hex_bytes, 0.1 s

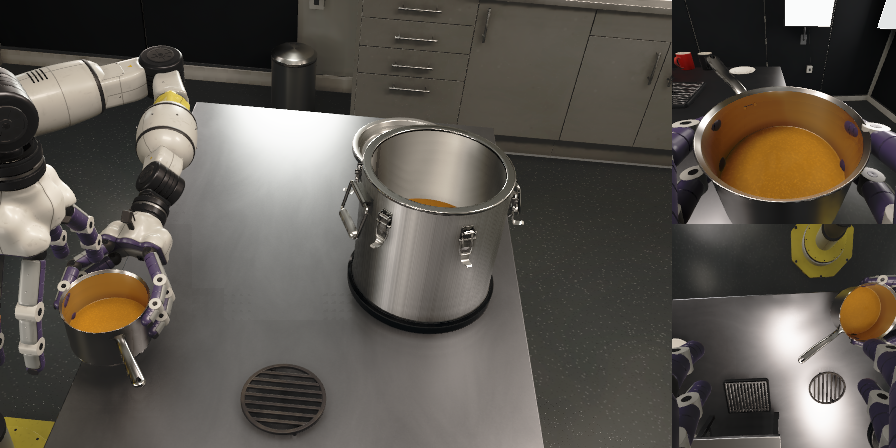R -398 836 802, 0 100 0, 11 0 99, 202, tips 29 -117 235, 29 116 235, -29 116 235, -29 -116 235. L -414 1151 1067, -18 32 -93, -98 0 19, 161, tips 29 91 235, 29 -95 236, -29 -95 234, -29 92 235. Camera 1294, 3 64 77, 100 -5 0

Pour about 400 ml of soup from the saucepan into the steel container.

80080080080080080000080080080080080080080080080080080080084779177B82E8047EE46A800800800800800800800800800800800800
